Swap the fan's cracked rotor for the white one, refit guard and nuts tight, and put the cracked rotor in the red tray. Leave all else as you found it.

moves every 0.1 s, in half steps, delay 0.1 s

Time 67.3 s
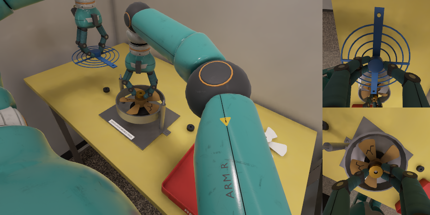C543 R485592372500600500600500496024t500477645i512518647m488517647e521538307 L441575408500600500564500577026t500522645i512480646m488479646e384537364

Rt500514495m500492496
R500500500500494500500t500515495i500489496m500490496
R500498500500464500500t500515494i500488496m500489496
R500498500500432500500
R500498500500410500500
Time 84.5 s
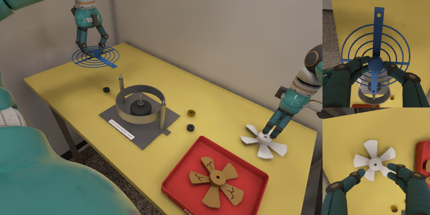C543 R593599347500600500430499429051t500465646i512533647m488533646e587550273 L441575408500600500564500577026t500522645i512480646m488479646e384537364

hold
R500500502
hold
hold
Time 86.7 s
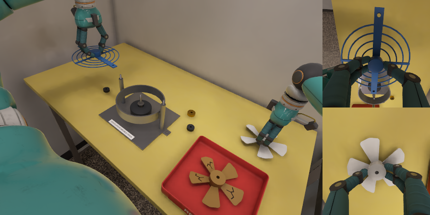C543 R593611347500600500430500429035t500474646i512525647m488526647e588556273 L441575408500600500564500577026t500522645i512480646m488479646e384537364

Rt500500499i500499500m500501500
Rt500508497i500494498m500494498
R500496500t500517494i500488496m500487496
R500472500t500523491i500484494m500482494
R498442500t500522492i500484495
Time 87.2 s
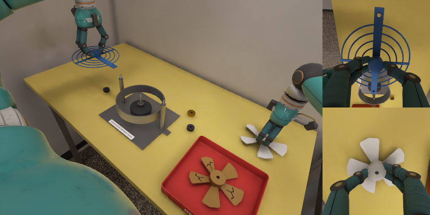C543 R593610347500600500430500429032t500475645i512523646m488525646e588555273 L441575408500600500564500577026t500522645i512480646m488479646e384537364

R496418499
R492406501500498500500e487450506
R479404505500496500500e480446513
R464406509500494500500
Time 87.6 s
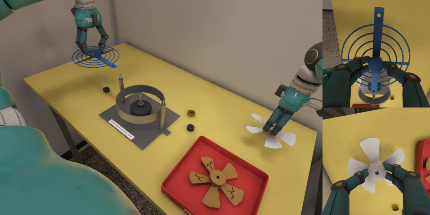C543 R592592347500600500430500428031t500476645i512523646m488525646e585545274 L441575408500600500564500577026t500522645i512480646m488479646e384536364

R446416512500492500500
R429430516500490500500
R414450520500488500500
R406468523500486500500
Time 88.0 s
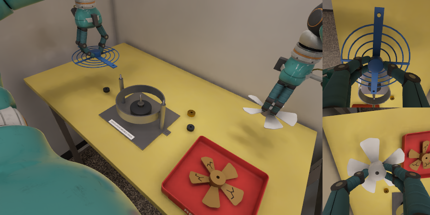C543 R579575351500600500435500424031t500476645i512523646m488525646e579538279 L441575408500600500564500577026t500522645i512480646m488479646e384536364

R400484524500486500500e465484529
R400492524500486500500e463488531
R398492524500484500500e456488538
R400494524500484500500e455492534
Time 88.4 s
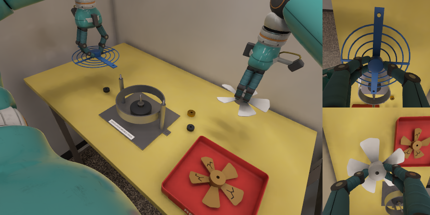C543 R557572356501600500444500417031t500476645i512523646m488525646e570535287 L441575408500600500564500577026t500522645i512480646m488479646e384536364

R400494524500486500500e448492537
R402494524500486502500e442490538
R400492524500486502500
R398492522500486500500
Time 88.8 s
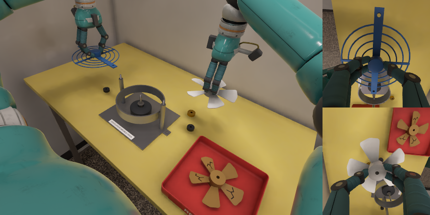C543 R537570360500600500453500412031t500476645i512523646m488525646e561534293 L441575408500600500564500577026t500522645i512480646m488479646e384536364

R398492524502484500500
R400494524502484500500
R400494524500486500500
R400496524500486500500
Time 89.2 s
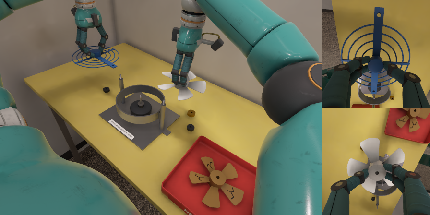C543 R512569366500600500465500406031t500476645i512523646m488525646e539532302 L441575408500600500564500577026t500522645i512480646m488479646e384536364

R400502524500484500500 Lt500482493m500515495
R404514522502486500500
R421532517502488500500
R446546512500492500500
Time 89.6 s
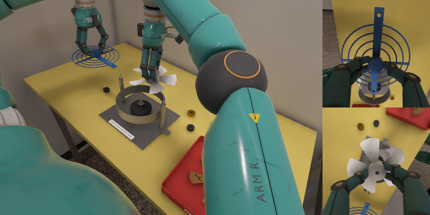C543 R490571371500600500475500403031t500476645i512523646m488525646e517535306 L441575408500600500564500577026t500522645i512480646m488479646e384536364

R475552508500496500500
R493546503e521518505
R502532500e524510503
R500518500e512506500
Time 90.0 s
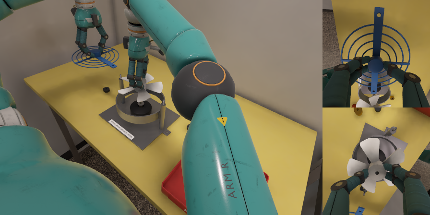C543 R485581372501600500478500403031t500476645i512523646m488525646e517539307 L441575408500600500564500577026t500522645i512480646m488479646e384537364

R500508500
R502504500
hold
R500500498
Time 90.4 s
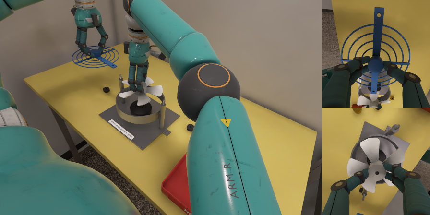C543 R485583373500600500477500403031t500476645i512523646m488525646e518539307 L441575408500600500564500577026t500522645i512480646m488479646e384537364

hold
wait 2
R500500500
R502502500
R502506500
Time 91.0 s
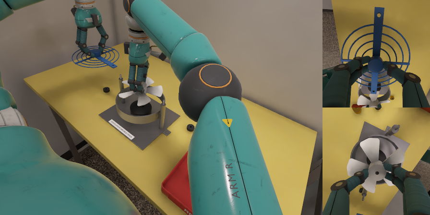C543 R485583372500600500477500403031t500476645i512523646m488525646e519539307 L441575408500600500564500577026t500522645i512480646m488479646e384537364

R502510500
R500510500
R500510500
R500510500
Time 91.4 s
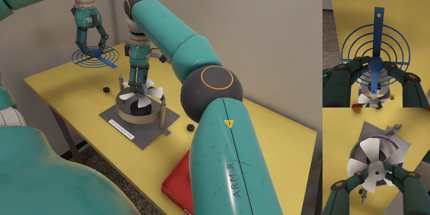C543 R486585372500600500478500403031t500476645i512523646m488525646e519540307 L441575408500600500564500577026t500522645i512480646m488479646e384537364

R500510500
R500510500
R500510500
R500510500
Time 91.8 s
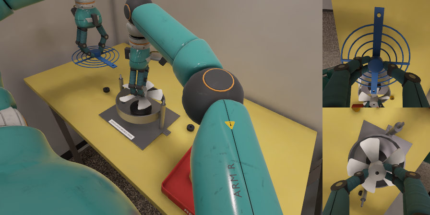C543 R485588372500600500477500403031t500476645i512523646m488525646e521542308 L441575408500600500564500577026t500522645i512480646m488479646e384537364

R500510500
R500510500
R500510500
R500510500
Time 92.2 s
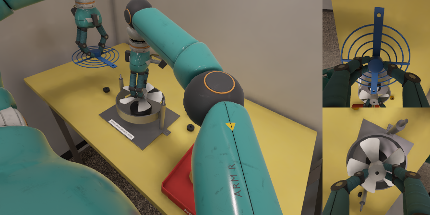C543 R485590373500600500477500403031t500476645i512523646m488525646e521543308 L441575408500600500564500577026t500522645i512480646m488479646e384537364

R500510500
R500510500
R500510500
R500510500
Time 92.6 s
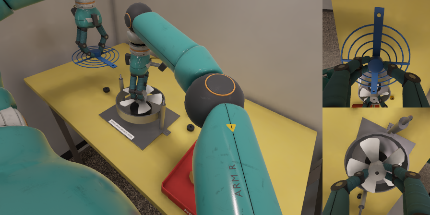C543 R485593373500600500477500403031t500476645i512523646m488525646e522545308 L441575408500600500564500577026t500522645i512480646m488479646e384537364

R500510500
R500510498
R500510498
R502510500
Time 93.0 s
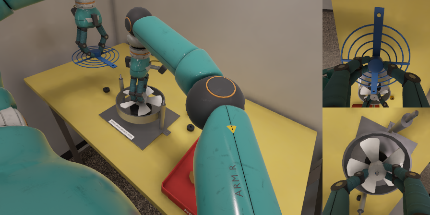C543 R485595372500600500477500403031t500476645i512523646m488525646e523546308 L441575408500600500564500577026t500522645i512480646m488479646e384537364

R500510500
hold
R500502500
hold
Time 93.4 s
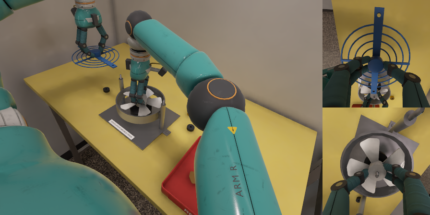C543 R485596373500600500477500403031t500476645i512523646m488525646e523547308 L441575408500600500564500577026t500522645i512480646m488479646e384537364

hold
Rt500510497i500492498m500491498
Rt500501500i500499500m500499500
R500500500t500499500i500501500m500501500
R500496500t500498500i500503500m500503500
R500470500t500497500i500504500m500504500
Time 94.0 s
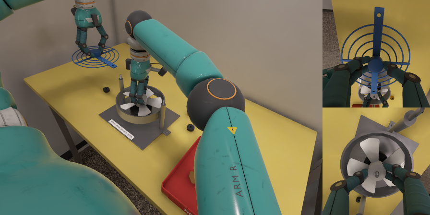C543 R485596372500600500477500403035t500474645i512524646m488526646e523546308 L441575408500600500564500577026t500522645i512480646m488479646e384537364

R504440501t500495500i500506500m500505500
R528432502t500495500m500503500
R558444504
R586464508500502502500
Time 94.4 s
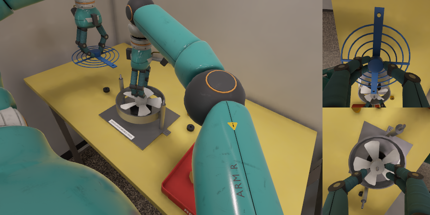C543 R490584373500600500477500403044t500469645i512530646m488530646e524540307 L441575408500600500564500577026t500522645i512480646m488479646e384537364

R600486508e560490492
R606502507500502500500e562496493
R604510509
R600524508
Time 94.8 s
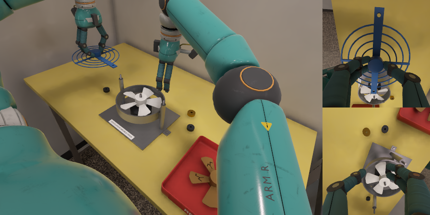C543 R509581375500600500476500403046t500468645i512531646m488531646e534539306 L441575408500600500564500576026t500522645i512480646m488479646e384537364

R594538507500502498500
R578560507
R558572506
R534572503
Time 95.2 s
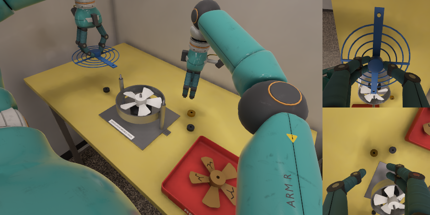C543 R530592376500600500475500403046t500468645i512531646m488531646e547547304 L441575408500600500564500577026t500522645i512480646m488479646e384537364

R516562500
R506542501
R500526500
R498514500
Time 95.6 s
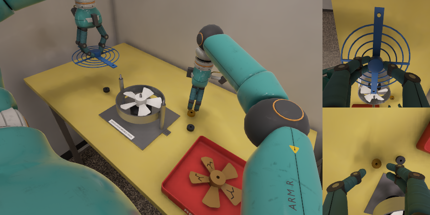C543 R534604377500600500475500403046t500468645i512531646m488531646e550553304 L441575408500600500564500577026t500522645i512480646m488479646e384537364

hold
hold
hold
R502526500t500502500i500499500m500499500e502506500
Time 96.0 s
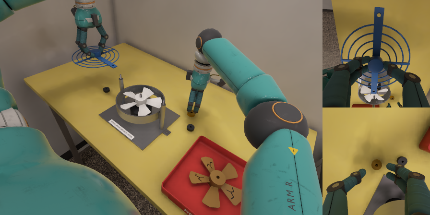C543 R534605377500600500475500403046t500468645i512531646m488531646e550553304 L441575408500600500564500577026t500522645i512480646m488479646e384537364

R504550499t500509498i500494499m500493499
R502548498t500503500i500498500m500498500
R500536500t500511498i500492499m500492499
R500518500t500497501i500501501m500502501
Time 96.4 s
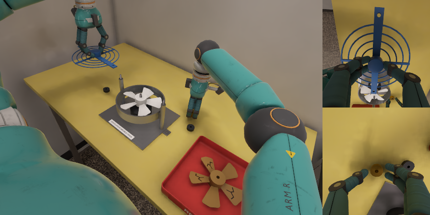C543 R534614377500600500475500403037t500473645i512528646m488527646e551557304 L441575408500600500564500577026t500522645i512480646m488479646e384537364

R500506500
hold
hold
hold
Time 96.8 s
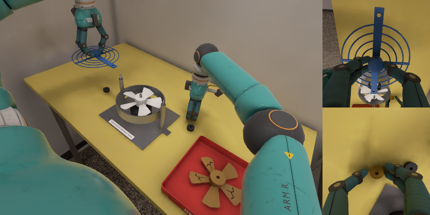C543 R534615377500600500475500403041t500471645i512528647m488528647e551558304 L441575408500600500564500577026t500522645i512480646m488479646e384537364

R498500500t500504500i500495500m500495500
Rt500505500m500494500
Rt500505500i500495500
Rt500505500i500495500m500494500
Rt500505500i500495500m500494500
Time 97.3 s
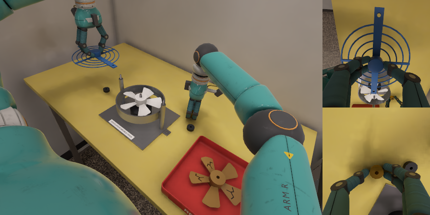C543 R534615377500600500475500403030t500476645i512523647m488522647e551558304 L441575408500600500564500577026t500522645i512480646m488479646e384537364

Rt500505500i500495500m500494500
Rt500499500i500495500m500499500
Rt500503499i500497499m500496499
Rt500511496i500492497m500491497
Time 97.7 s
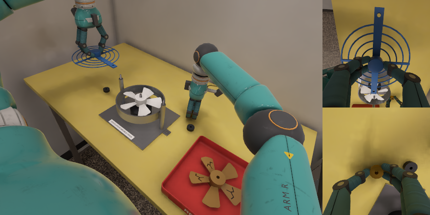C543 R534615377500600500475500403026t500477646i512519647m488520647e551558304 L441575408500600500564500577026t500522645i512480646m488479646e384537364

Rt500519493i500488495m500486495
R500494500t500515495i500491497m500489496
R498462502i500491497m500489496
R498424502
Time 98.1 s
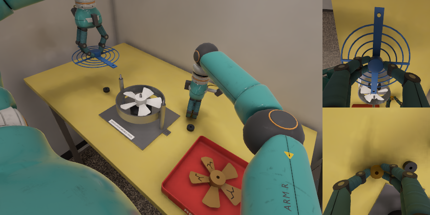C543 R534614377500600500475500403022t500480645i512518646m488519647e551558304 L441575408500600500564500577026t500522645i512480646m488479646e384537364

R490404499
R480400497498496502500t500515494i500489496m500487495
R456408498498490502500t500517494i500488496m500486495
R432422496500484500500t500519492i500486495m500484494e451450505
